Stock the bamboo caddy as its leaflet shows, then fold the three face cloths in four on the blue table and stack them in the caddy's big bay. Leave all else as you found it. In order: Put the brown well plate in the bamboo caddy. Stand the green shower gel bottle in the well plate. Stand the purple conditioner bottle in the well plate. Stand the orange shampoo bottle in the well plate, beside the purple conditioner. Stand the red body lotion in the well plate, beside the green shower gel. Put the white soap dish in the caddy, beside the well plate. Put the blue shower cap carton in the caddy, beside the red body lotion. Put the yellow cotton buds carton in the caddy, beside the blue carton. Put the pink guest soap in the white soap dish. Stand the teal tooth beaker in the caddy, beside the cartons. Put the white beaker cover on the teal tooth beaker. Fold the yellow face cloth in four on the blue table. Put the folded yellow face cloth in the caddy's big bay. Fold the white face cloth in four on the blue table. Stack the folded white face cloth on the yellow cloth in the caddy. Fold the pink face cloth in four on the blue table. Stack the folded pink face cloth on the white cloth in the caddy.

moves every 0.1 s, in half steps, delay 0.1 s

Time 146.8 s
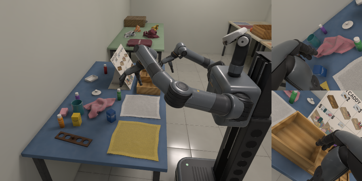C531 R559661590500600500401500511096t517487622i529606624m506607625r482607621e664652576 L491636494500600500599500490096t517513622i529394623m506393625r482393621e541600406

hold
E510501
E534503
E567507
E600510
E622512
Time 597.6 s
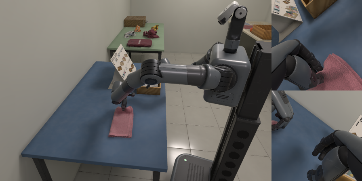C531 R513665535484599504405483525034t517522624i526572625m506572624r487541566e618647573 L478686498498599490494489401003t516467624i524448625m506449626r487460561e515584423

L498496496t504470488
L500500500502500499500i499516493m500517490r500499498
Lt504469487r500499499
Lr500499499
L501498497
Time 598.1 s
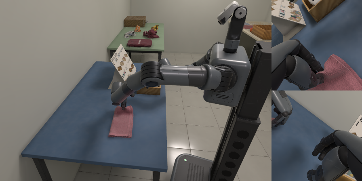C531 R513665536484599504405483525034t517522624i526572625m506572624r487541566e618647573 L477684497499600494494494400002t516468624i524449625m506449626r487458557e515584419

L499486489506500499500
L499474478515500500500
L499466463523500498500
L499464454528500498500
L496466447530500497500t504469488
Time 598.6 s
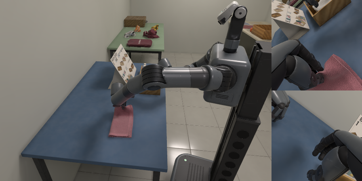C531 R513665536484599504405484525034t517522624i526572625m506572624r487541566e618647574 L478680494500600504494504400002t516467624i524448625m506449626r486458557e516584409

L496472443531502497500
L496478443534502498500
L497484440534500498500
L497492435534500498500
L494502434534500498500
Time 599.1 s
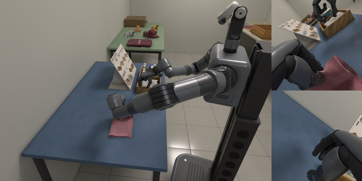C531 R513665536484599504404484525034t517522624i526572625m506572624r487541566e618647573 L477672478501593535494536407002t516466624i524447626m506448627r486458557e526594383

L495514436533500496500
L496520438531500497500
L497526440528500498500
L496530443525500497500i499518492
L498530452521500497500
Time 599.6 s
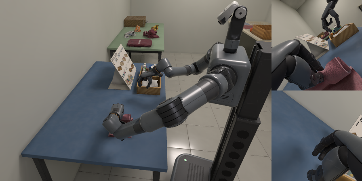C531 R513665536484599504405483525034t517522624i526572625m506572624r487541566e618647573 L476675463503581558494558419002t516466624i524447626m506448627r486458557e531602377

L499528463517500499500
L498524472513500499500
L499520478509500500500
L499512489
hold
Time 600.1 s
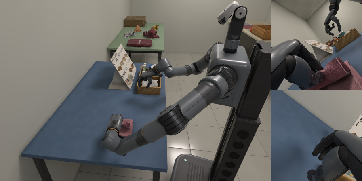C531 R513665536484599504405483525034t517522624i526572625m506572624r487541566e618647573 L475681453504572570495570428002t516465624i524447626m506448627r486458557e532611378

hold
hold
hold
L502502495502500499500
L504502489
L505502487504500498500
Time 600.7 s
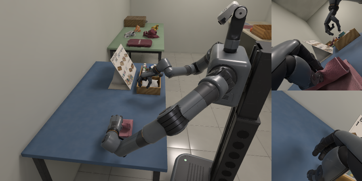C531 R513665536484599504405483525034t517522624i526572625m506572624r487541566e618647573 L475682453504571570495570429002t516465624i524447626m506448627r486458557e532611378

L506502489504500500500
L506504489
L506504489502500499500e498498501
L504502494502500499500
hold
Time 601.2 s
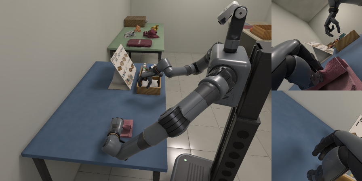C531 R513665535484599504405483525034t517522624i526572625m506572624r487541566e618647573 L477683449504569572495572431002t516465624i524447626m506448627r486458557e533611377

L500500500
hold
Li499518493
Lt503480492i499510496m500510493r500500502
L501500497t501497498i500495499m500494497r500502506
Lt501509499i501487499m500483499r500501506
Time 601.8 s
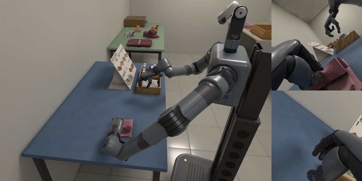C531 R513665535484599504405483525034t517522624i526572625m506572624r487541566e618647573 L476683449504569572495572431002t516466624i524448625m506447627r487458558e533611377

Lt501511500i501484499m500483499r500501506
Lt500512501i502484499m500487499r500501505
Lt500505501i501493500m500496499
Lt500501500i500499500
Lt500499500m500502500
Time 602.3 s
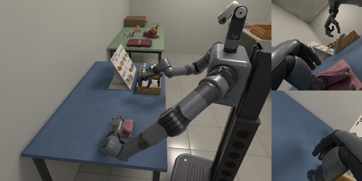C531 R513665535484599504405483525034t517522624i526572625m506572624r487541566e618647573 L477683449504569572495572431032t517477624i526428625m506429624r487460566e533611377

hold
L499500498i500501500
hold
L500500496
L500498491
L499498487
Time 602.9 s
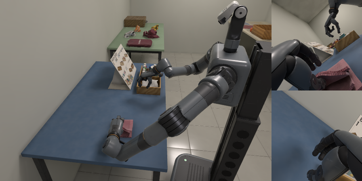C531 R513665536484599504405483525034t517522624i526572625m506572624r487541566e618647573 L476683448504569572495572431030t517477624i526430625m506431624r487460566e533612377

L499498483
L499496478
L499494470498500501500
L498492466496500500500
L498488461494500501500
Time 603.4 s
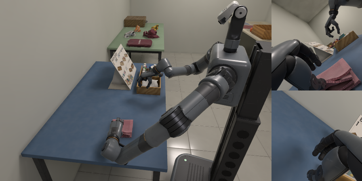C531 R513665536484599504405483525034t517522624i526572625m506572624r487541566e618647573 L476682442504570571495571430030t517477624i526431625m506431624r487460566e534611376

L498484461492502501500
L499482463489502501500
L498480466487500500500
L497480470489500501500
L498482477492500501500
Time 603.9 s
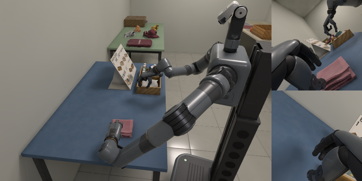C531 R513665535484599504405483525034t517522624i526572625m506572624r487541566e618647573 L475677432504576564495564424030t517477624i526431625m506431624r487460566e536605372

L500490487
L501496497497500499500
L500500500
hold
R499500498t500497500i500503500m500503501 Lt500502500i500497500m500497500
R496500482t500492500i501508500m500508501 L502494495498498501500t500508500i501492500m500492500
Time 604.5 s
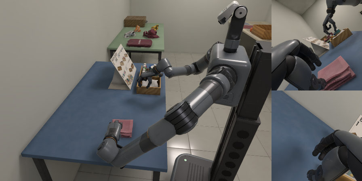C531 R513665535484599504405483525034t517522624i526572625m506572624r487541566e618647573 L475676429504579562495562422030t517477624i526430625m506431624r487460566e537602370

R492500464501498502500t500492500i501508500m500508500 L501486488494496501500t500513500i501487500m500487500
R489500448501496502500 L501482482491494500500t500517500i502484500m500484500
R487500438501494502500 L502480479489494501500t500518500i502483500m500482500
R483502429501494502500 L503478479489494501500t500515500i501486500m500482500
R480502421499494503500 L504476476487492500500t500517498i501487500m500482500
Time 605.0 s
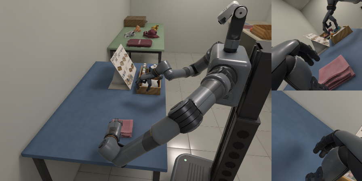C531 R511665525483598504404482522050t517514624i527580625m506580624r487541566e612650569 L476672426501582557498557418067t517495624i527412625m506412625r487460566e540596367

R480502417499494503500 L505476473487490500500t500513498i501490499m500487500
R479502415501494502500e449504460 L506476471487488500500i501494499
R477502416501494502500e449502460 L508476470488486499500i500496499
R477504416499494503500e452502454 L511478471488486497500
R475508417499494503500e457502449 L511478471488484497500
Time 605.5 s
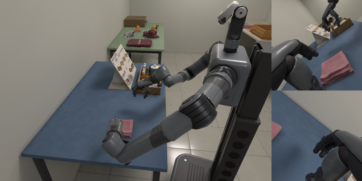C531 R504666503481598504403481517050t517513624i527580625m506580624r487541566e599652558 L477666418496589546507546412096t517513622i529397625m506393625r487460566e547587361

R475512417499494503500e459498448 L511478471488484497500
R473514418 L513480470488484497500
R473518418501496502500 L514480472490484498500
R472522420501494502500 L513482474490486498500
R473526422498494501500 L513486476490488498500
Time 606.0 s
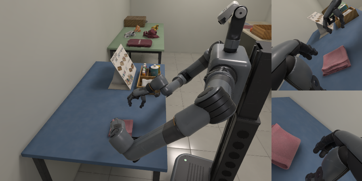C531 R497670480479598503403479512051t517513624i527580625m506580624r487541566e587651543 L480661410492593535522536409096t517513622i529394623m506393625r487460566e557578357

R474530428498496501500 L512488479490488498500
R477534436499496503500e477490455 L512490483492490497500
R480536447499496503500e482490466 L511490486495490498500
R484538461498496501500e483486477 L509492487495492498500
R489534472e481480491 L508494490495494498500
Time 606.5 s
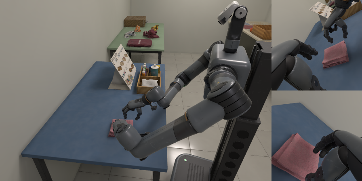C531 R490680460478598502403478508051t517513624i527580625m506580624r487541566e579648528 L483658404491596526533528410096t517513622i529394623m506393625r487460566e566572356

R494528481e479480498 L506496493496496500500
R496516491e487488501
hold
R500500500 L502500499500500500500
hold
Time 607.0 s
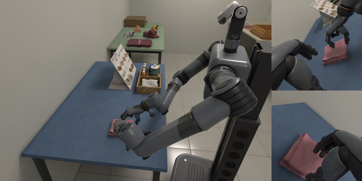C531 R488684457478598502403478508051t517513624i527580625m506580624r487541566e576645528 L484657402490597523535525410096t517513622i529394623m506393625r487460566e567571356

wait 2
R500500500
R501500497 L501500502
hold
R500500500
hold
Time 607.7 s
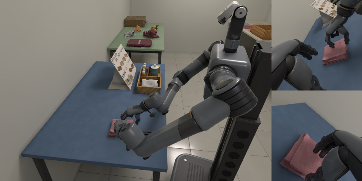C531 R488684457478598501403478508051t517513624i527580625m506580624r487541566e576645527 L485657402490597523535525410096t517513622i529394623m506393625r487460566e567571356

hold
R495512504
R492524506499498498500
R493530503e493492503
R495530502e485484507
R495524502502500499500e491490504
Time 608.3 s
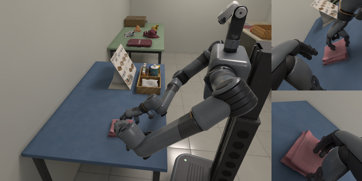C531 R487690457479598501402479507051t517513624i527580625m506580624r487541566e576644527 L485657402490597523535525410096t517513622i529394623m506393625r487460566e567571356

R499518503e497500499
R500510500499500498500
hold
hold
hold
R496506502501500506500t500507500i500495500m500495500 L500500500
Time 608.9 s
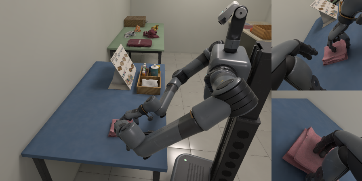C531 R487692458480598501402480507050t517513624i527580625m506580624r487541566e575643528 L485657402490597523535525410096t517513622i529394623m506393625r487460566e567571356

R492506501501500513500
R492508501501500513500i500495500m500495500
R492508501501500513500t500505500i500495500m500495500
R491508504501500511500i500495500m500495500
R491508504501500511500t500503500i500495500m500496500
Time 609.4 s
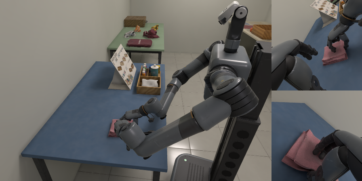C531 R485692458472596502404472506038t516520624i526574625m506574624r487541566e575644528 L485657402490597523535525410096t517513622i529394623m506393625r487460566e568571356

R493508503501502513500t500503500i499495500m500495500
R493510503501502517500t500503500i499495500m500496500
R493510503501500517500t500503500i499495500m500496500
R495510504501500517500t500503500i499494500m500496500
R494510505501502517500t500502501i499494500m500496501
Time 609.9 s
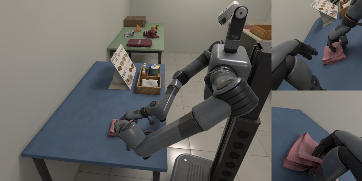C531 R483692458460592502409460506024t517526623i525567625m506567624r487541566e576645528 L485657402490597523535525410096t517513622i529394623m506393625r487460566e568571356

R493508503502502514500t500502501i499494500m500496501
R495508502501500511500t500502501i499493500m500495500
R496508502501500508500t500503500i499492499m500493499
R497508503t500504500i499491499m500493499
Rt500499500m500493499
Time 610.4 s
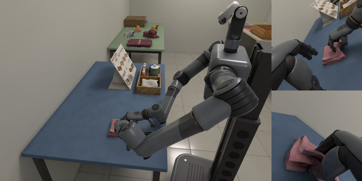C531 R482692458449586503414449506013t517531624i525560626m506561625r487541566e577646528 L485657402490597523535525410096t517513622i529394623m506393625r487460566e568571356

Ri500496499m500493499
Rm500492499
R499508503500500500500t500505499i499492498m500496498
Rt501516496i499486496m500492495r500500498
Rt503525491i498482493m500487492r500500497
Rt503528489i498481492m500485492
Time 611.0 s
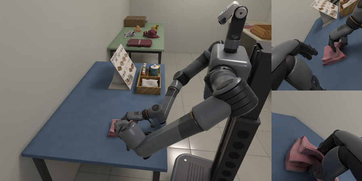C531 R482692458449586503414449505010t517531623i524557626m506558626r487541566e577646528 L485657402490597523535525410096t517513622i529394623m506393625r487460566e568571356

Rr500500497
Rr500500497
R499502503
R497492503499500498500r500500497
R495478502500500496500t503526490
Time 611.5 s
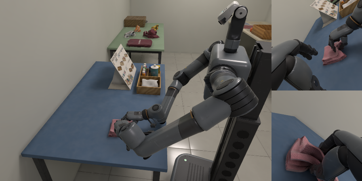C531 R482692458449586503414449505007t517533623i524556626m506557625r487541561e577646528 L485657402490597523535525410096t517513622i529394623m506393625r487460566e568571356

R492460501499500494500i498481493r500501497e486484508
R488450503499500494500m500486493
R485448505501500493500r500501498
R481448506500500491500t504528489i498481492m500486493r500501499
R478450510500500491500r500501499
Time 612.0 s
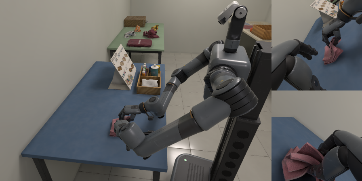C531 R478679459455589503411455506007t516532623i524555626m506555625r487542557e573641530 L485657402490597523535525410096t517513622i529394623m506393625r487460566e567571356

R478458510499500492500m500486493
R489478505
hold
R501498502
hold
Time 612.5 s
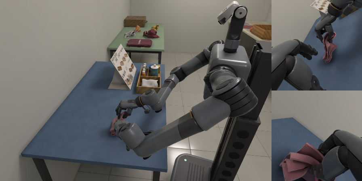C531 R475674460459591502409458506006t516532623i524555626m506555625r486543556e572639530 L485657402490597523535525410096t517513622i529394623m506393625r487460566e567571356

hold
R500500500
hold
R501496502
R502486514e496492515
R502474528502502499500
R504464538
R506458543499502498500
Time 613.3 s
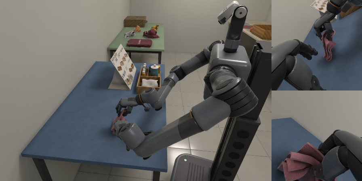C531 R475671463458591503409458507006t516532623i524555626m506555625r486543556e571638533 L485657402490597523535525410096t517513622i529394623m506393625r487460566e567570356

R508456551
R509456559501502497500
R513458571e512490560
R516462578499504498500e519490566
R520464583500504500500e528494566
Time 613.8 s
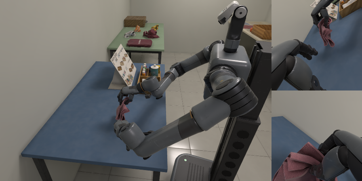C531 R478659478460592504409460508006t516532623i524554626m506555625r486543556e574637546 L485657402491597523535525410096t517513622i529394623m506393625r487460566e567571356

R525468583e534494564
R529472583502504499500t504529489e540494563
R532474584e543494562
R534480584500504500500m500486493e550494561
R536484583e553490559
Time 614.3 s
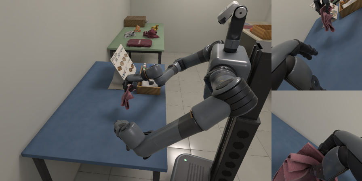C531 R485651501460592505409460511006t516532623i524554626m506555625r486543556e584635564 L485657402490597523535525410096t517513622i529394623m506393625r487460566e567571356

R534486584500502500500i498481493e557486558
R535492585500504500500e562486553
R535496585t504530488
R532498584i498482492m500486492
R533500586502502499500
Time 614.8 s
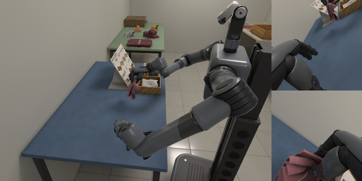C531 R495648524460591505410459513006t516531624i524553626m506554625r486543556e601632580 L485657402490597523535525410096t517513622i529394623m506393625r487460566e567571356

R533500586500504500500t505532488m500485492e571472540
R533500586e574466537
R533500586501502502500e574460532
R530500585i499483492
R529500583501502502500
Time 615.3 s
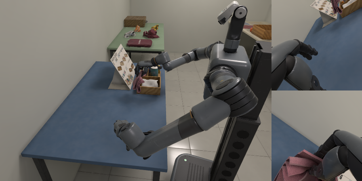C531 R504648547460591506410459515006t515530624i524551625m506554625r486543556e621624590 L485657402490597523535525410096t517513622i529394623m506393625r487460566e567571356

R528502580501504502500
R524504572
R521508565501502502500
R518510558501502502500e537472503
R513512549501502502500e528476503
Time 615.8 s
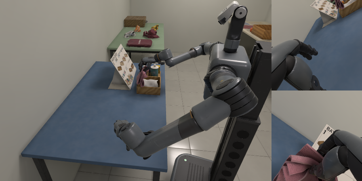C531 R511649570458591508411458517006t515532624i524553626m506554625r486543556e639613594 L485657402490597523535525410096t517513622i529394623m506393625r487460566e567571356

R510512542501502502500
R509512533
R506508523
R505504511
R502500504
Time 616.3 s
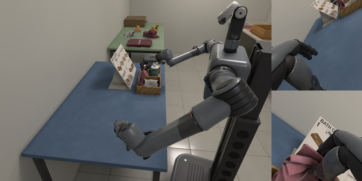C531 R514651578458590508411457517006t515532624i524553626m506554625r486543556e642610594 L485657402490597523535525410096t517513622i529394623m506393625r487460566e568571356

hold
hold
hold
hold
R490498498501506502500
R480496496500514504500
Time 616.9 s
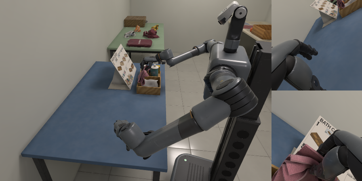C531 R514651579458590509411457518006t515532624i524553626m506554625r486543556e643610594 L485657402490597523535525410096t517513622i529394623m506393625r487460566e568571356

R475500494501516506500
R477506493502516505500
R484514494502512505500
R492522497502508504500
R498526501
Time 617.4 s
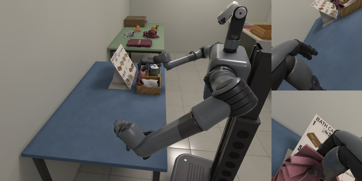C531 R508654578455588516417453529006t514532624i524553625m506555626r486543556e636623591 L485657402490597523535525410096t517513622i529394623m506393625r487460566e568571356

R503526501501502502500
R506522499
R508516499
R506508499
R503502501
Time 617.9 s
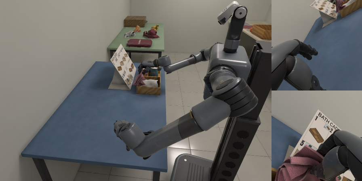C531 R509659578455588516417452529006t514532624i524553625m506555626r486543556e637626590 L485657402490597523535525410096t517513622i529394623m506393625r487460566e568571356

hold
hold
hold
R500486500
R497474499501498502500
R496464500
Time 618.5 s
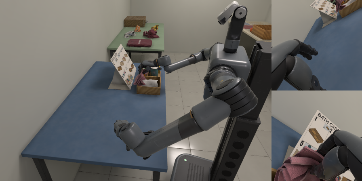C531 R509657578455588516417452529006t514532624i524553625m506555626r486543556e637625590 L485657402490597523535525410096t517513622i529394623m506393625r487460566e568571356

R492462501499498503500
R487462501499498503500
R483468501502496504500t506531488
R477476502502496504500e482490504
R473486504502496504500
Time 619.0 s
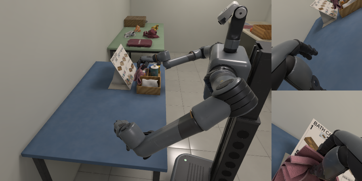C531 R506648578452586515418450526006t514532624i524553626m506555626r486543556e635622591 L485657402490597523535525410096t517513622i529394623m506393625r487460566e568571356

R475494503502496504500
R481500502
R489502501499498503500
R497500499
R501498502501500502500
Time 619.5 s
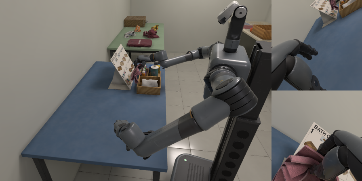C531 R500647578450585514418448524006t514532624i524553626m506555626r486543556e631622591 L485657402490597523535525410096t517513622i529394623m506393625r487460566e567570356

hold
R500500500
hold
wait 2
R506510499
R511522499499500498500
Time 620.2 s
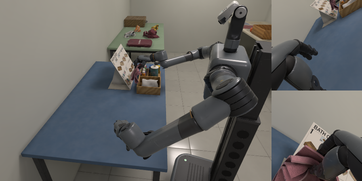C531 R501647579450585515418448524006t514532624i524553626m506555626r486543556e632623591 L485657402490597523535525410096t517513622i529394623m506393625r487460566e567570356

R517528499
R520528500499500498500
R523528498499498498500
R528526498499498498500
R532526498499498498500
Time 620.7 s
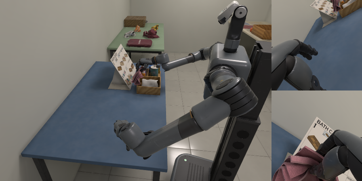C531 R505654578451586514417449524006t514532624i524553626m506555626r486543556e636624590 L485657402490597523535525410096t517513622i529394623m506393625r487460566e567570356

R532522498500498496500
R532520498500496496500e528482505
R534516498498496496500
R537516499498496496500
R535516499498494496500
